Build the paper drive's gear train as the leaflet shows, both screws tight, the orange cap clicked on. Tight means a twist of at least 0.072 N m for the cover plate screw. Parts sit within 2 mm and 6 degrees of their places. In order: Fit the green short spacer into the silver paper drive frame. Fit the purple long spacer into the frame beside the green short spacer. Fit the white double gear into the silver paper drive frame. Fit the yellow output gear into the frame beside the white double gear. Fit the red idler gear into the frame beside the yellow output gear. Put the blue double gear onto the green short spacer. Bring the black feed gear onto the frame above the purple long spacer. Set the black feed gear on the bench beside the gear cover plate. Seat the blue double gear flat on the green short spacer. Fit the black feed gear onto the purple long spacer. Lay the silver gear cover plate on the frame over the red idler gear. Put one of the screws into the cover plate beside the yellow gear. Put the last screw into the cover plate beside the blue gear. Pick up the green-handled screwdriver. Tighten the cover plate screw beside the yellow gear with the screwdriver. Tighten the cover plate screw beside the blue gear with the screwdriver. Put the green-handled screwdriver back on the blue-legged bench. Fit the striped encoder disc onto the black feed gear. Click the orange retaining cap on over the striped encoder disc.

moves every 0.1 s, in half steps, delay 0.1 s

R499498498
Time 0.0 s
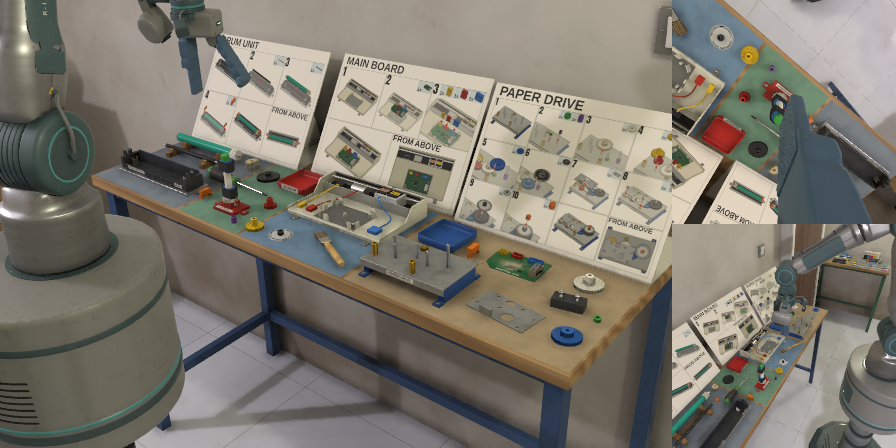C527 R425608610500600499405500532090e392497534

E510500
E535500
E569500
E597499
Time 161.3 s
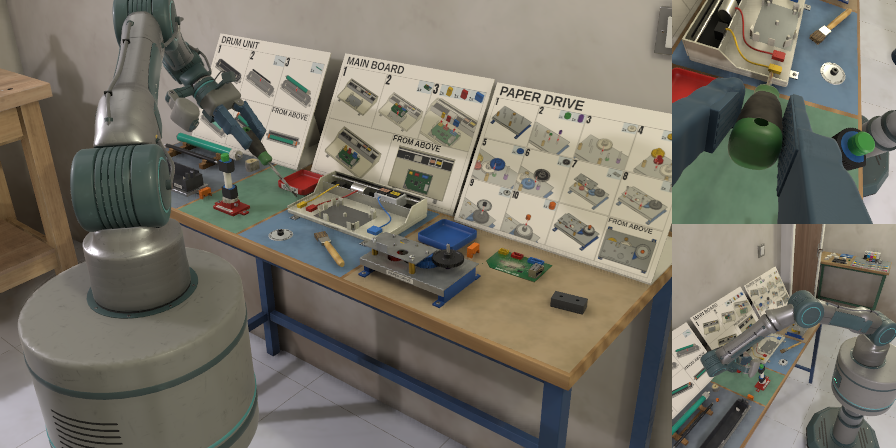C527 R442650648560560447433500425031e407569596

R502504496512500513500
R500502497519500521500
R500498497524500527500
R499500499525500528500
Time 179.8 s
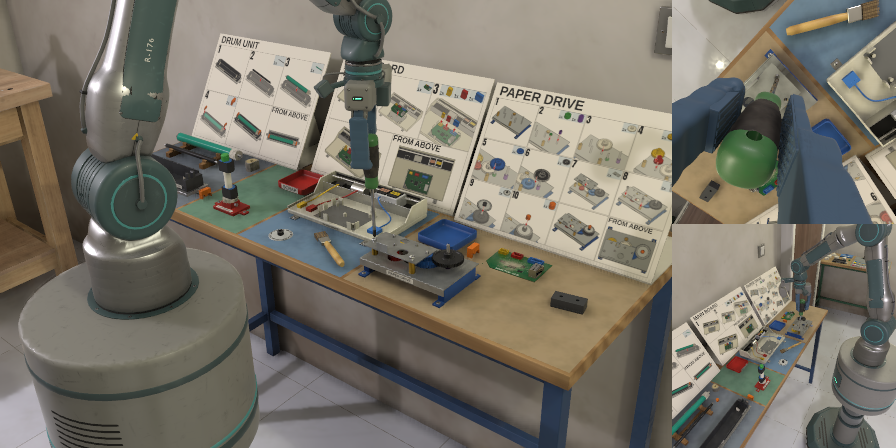C527 R503631564498600495511505599031e440514523

R488498484498394498500
R489496484498394498500
R493496482500394500500
R496496481500394500500
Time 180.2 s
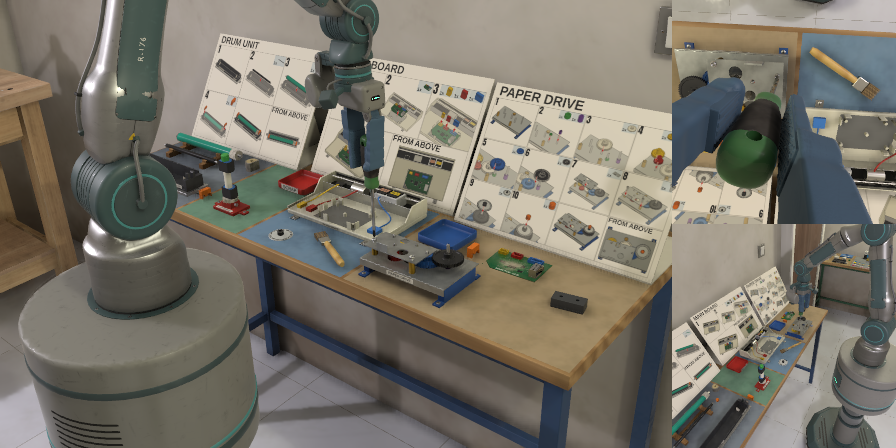C527 R501631561503600495436506576031e436512520

R502498482499394499500
R505496482497394499500
R507496485497394499500
R510498484500394498500
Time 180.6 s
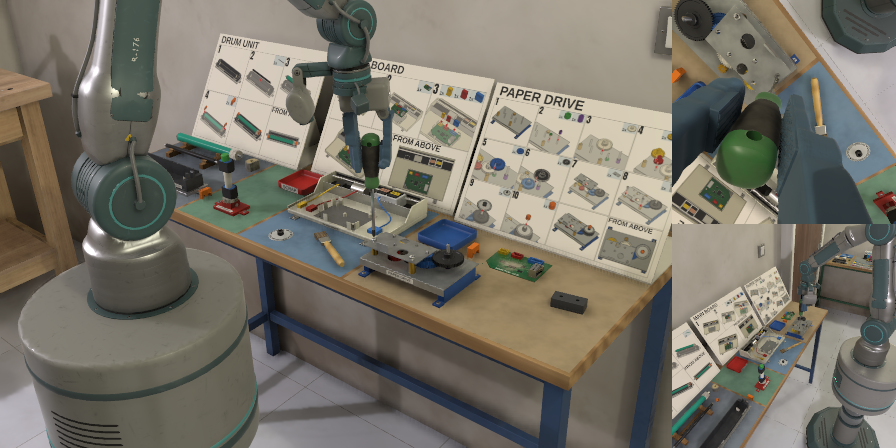C527 R502631557505600498400505506031e434511517

R510498488500394498500
R513496491499396498500
R511496494498414499500
R508498496498440499500
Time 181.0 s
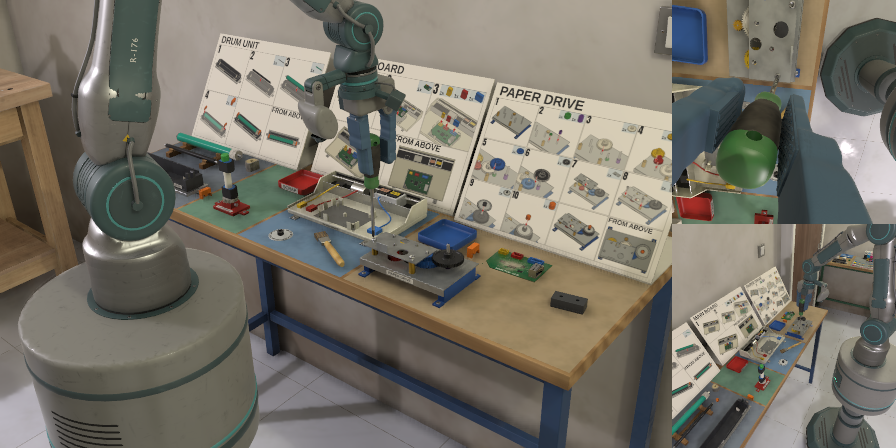C527 R505631555505600503425506435031e434511516

R503500500499468499500
hold
R496498498502498499500
hold
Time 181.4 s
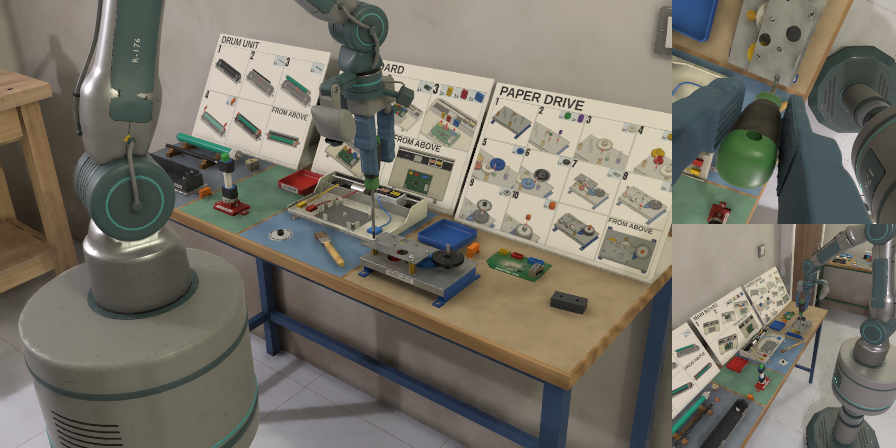C527 R506631555505600503440506420031e436511516

hold
R499496498
hold
hold
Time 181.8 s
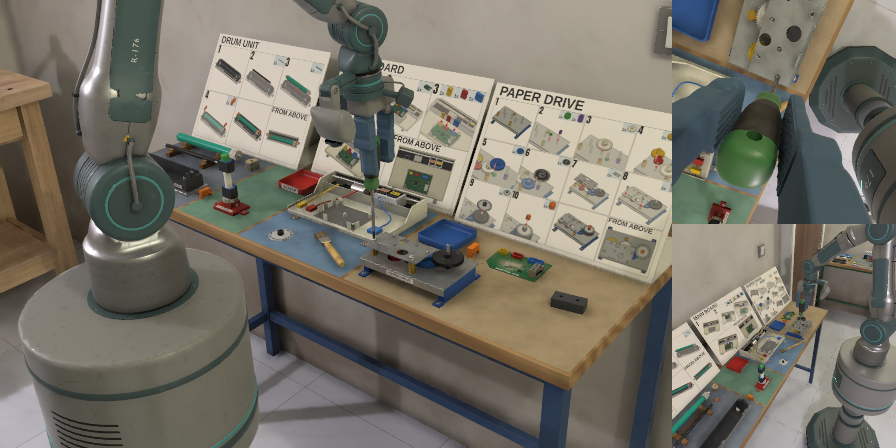C527 R506631555505600504440506420031e435511516

hold
R496498498500500497500
R496502498
R497504500
R497504500
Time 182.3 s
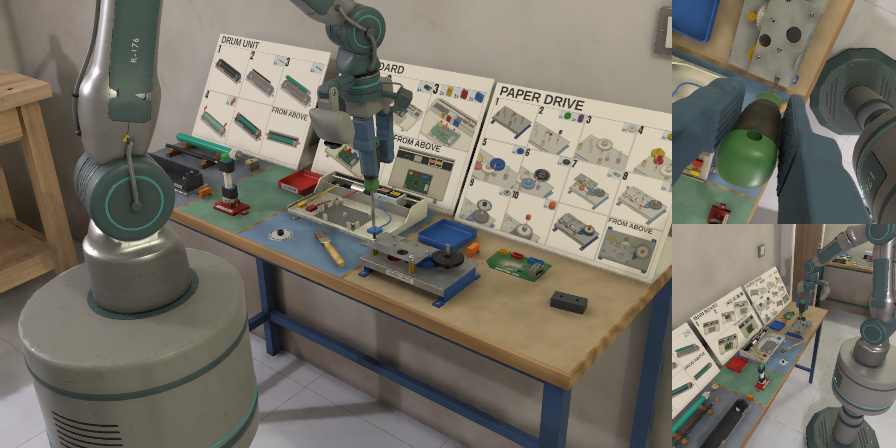C527 R506632555506600504440507420031e435511515

R497504500500504500500
R493504498500522500500
R490504500500546500500
R484504503500574500500
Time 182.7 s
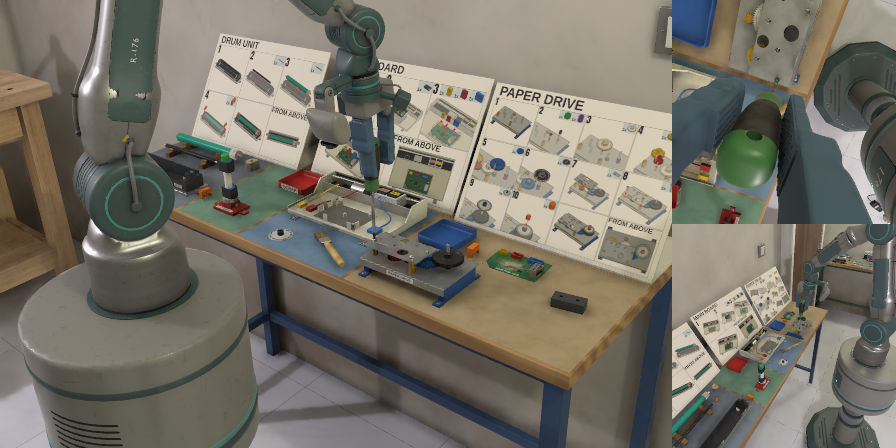C527 R505632555507600504431507428031e435511516

R482504505501596501500
R481504507502606501500
R483504510502608501500
R485504513502606502500
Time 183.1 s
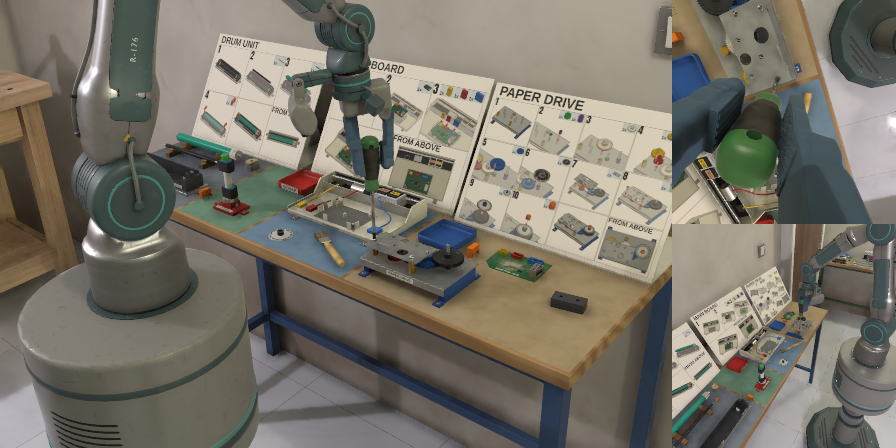C527 R502632557508600498401508491031e434511517

R490504516504606502500
R493504516502608502500
R496504517503608501500
R499504516503608500500
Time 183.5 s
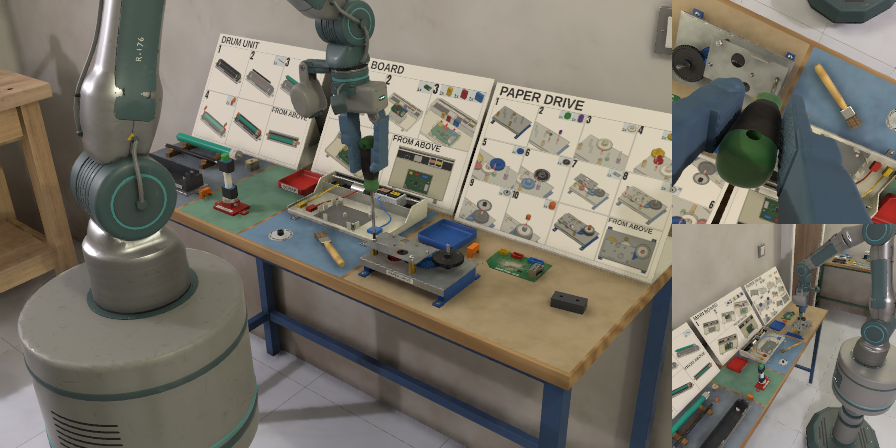C527 R501632560504600493424508565031e436512519

R503504514503608500500
R506506513503608502500
R509504510502608501500
R511504508502608500500
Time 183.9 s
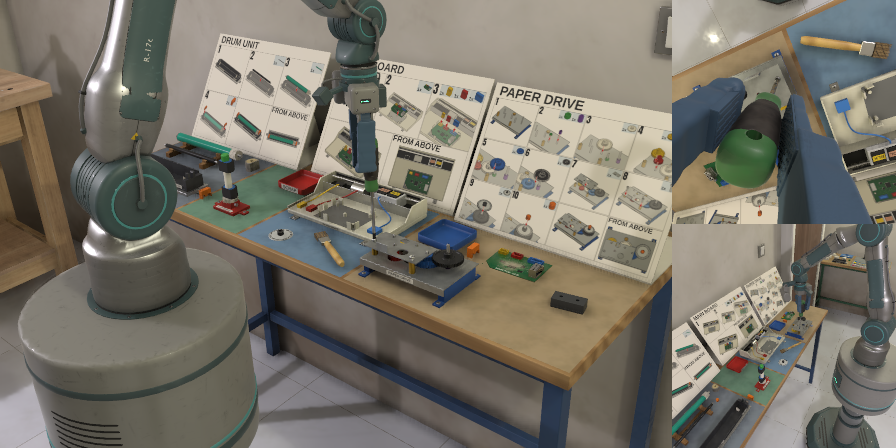C527 R502632564498600493495507600031e440513523

R512504505502608500500
R515504500502608499500
R514504497500606500500
R514504495500606500500
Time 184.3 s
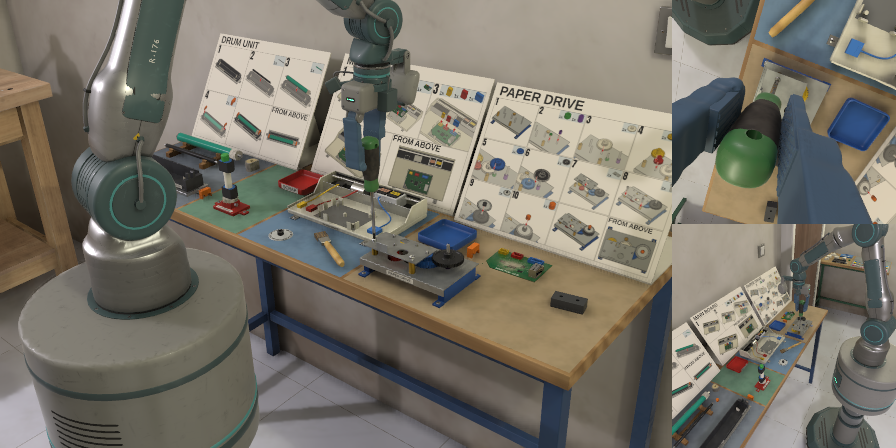C527 R506632565493600497569507572031e444515524

R513504491500608500500
R510504487500608500500
R509504484500608500500
R506504483500608500500
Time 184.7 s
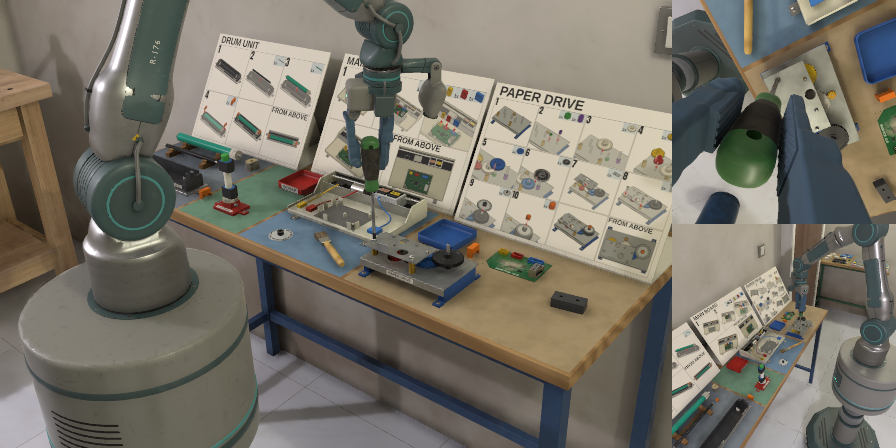C527 R509632563493600503600507501031e445515522

R502504482498604502500
R499504484498584501500
R495504487498562501500
R494504492498534501500
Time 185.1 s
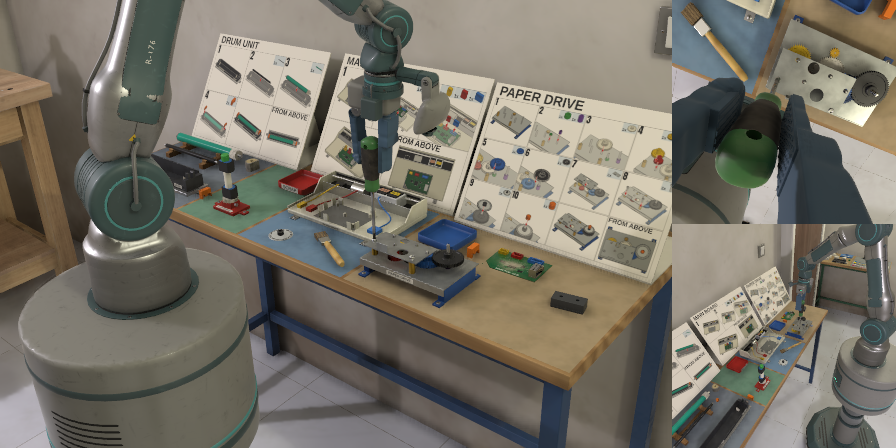C527 R511632561496600507581507441031e444514520

hold
hold
R496498499
R496494499500500500500
R496490499
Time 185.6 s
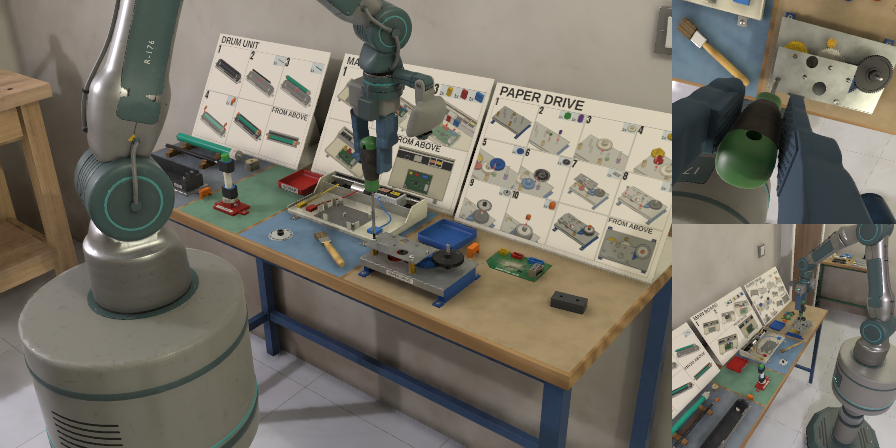C527 R511632560497600507571507430031e443514519

R496488499500496500500
R497490503500478500500
R498494507500454500500
R494498511500426500500
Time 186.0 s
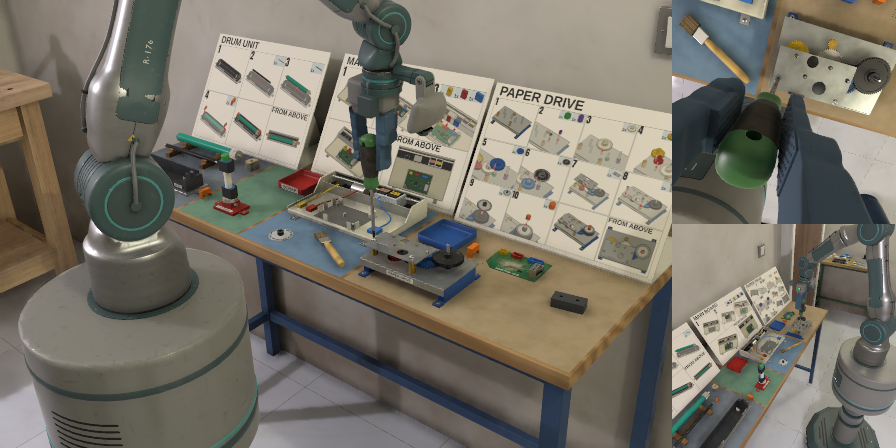C527 R510631560497600506576507435031e443514519

R492498513500404500500
R489496514499396498500
R487498514500394498500
R482498509500394500500
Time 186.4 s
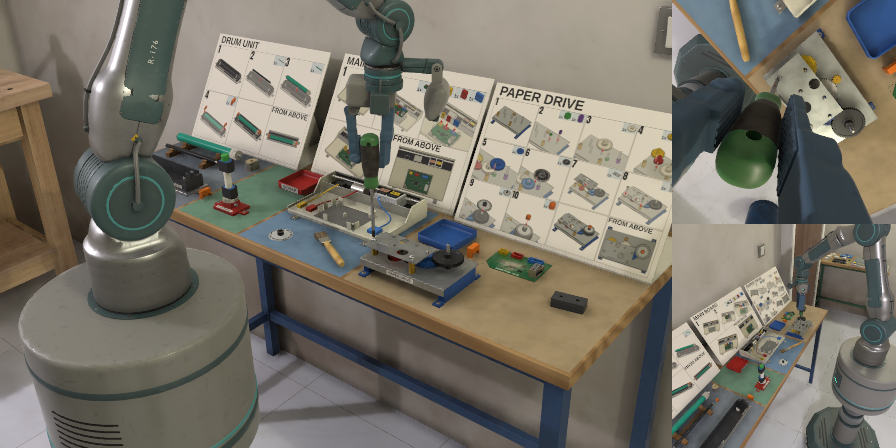C527 R510631563493600503599507485031e445515522

R481496505500396500500
R480496503500394500500
R478498501500394500500
R480498498500394500500
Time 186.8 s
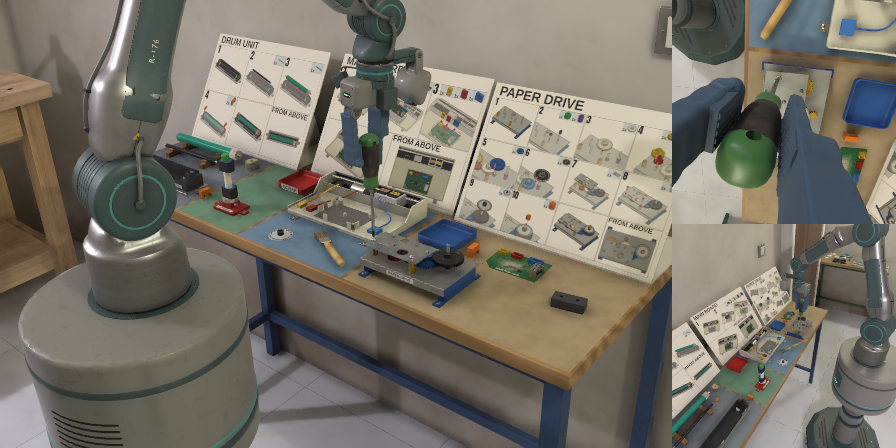C527 R506631565494600497572507569031e443515523

R481496494500394500500
R482496488500394500500
R485496485500394500500
R488498484498394498500
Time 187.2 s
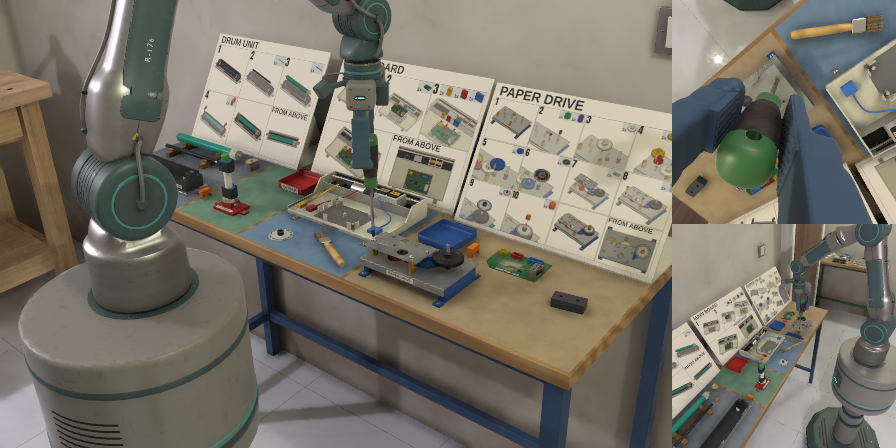C527 R502631564497600494500506600031e440513522

R491498484498394498500
R494496482498394499500
R498496479498394499500
R500496480499394499500
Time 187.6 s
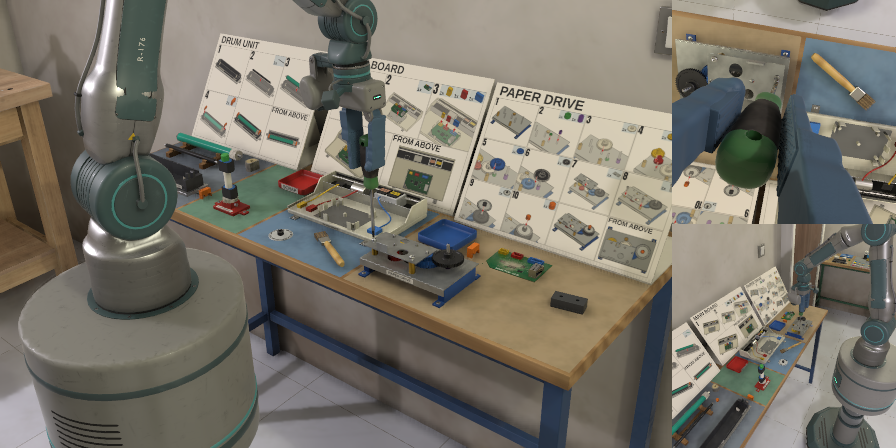C527 R501631561503600493435507576031e436512519

R503496482498394501500
R507496485498394501500
R512498486498394498500
R512498488498394498500
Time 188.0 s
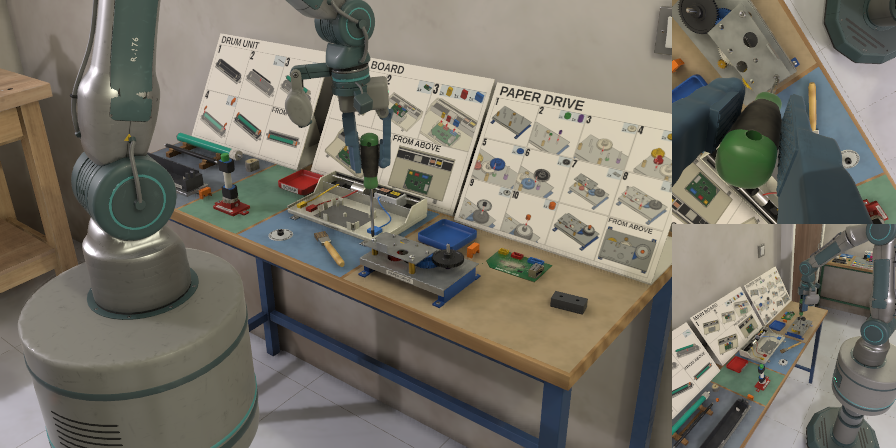C527 R502631557506600497400506506031e433511516

R512496493499398498500
R511496496501416498500
R510498497500438500500
R504498499499466499500
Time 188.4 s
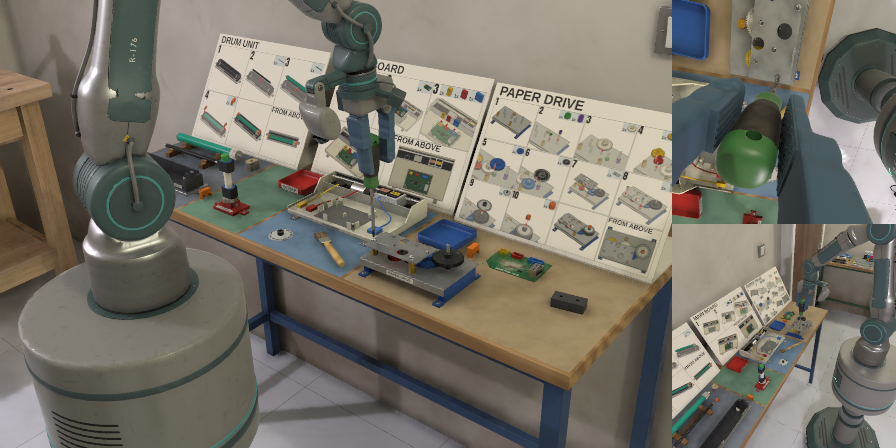C527 R505631555507600503429507430031e434511515

R499500498
hold
hold
R497496500501500502500
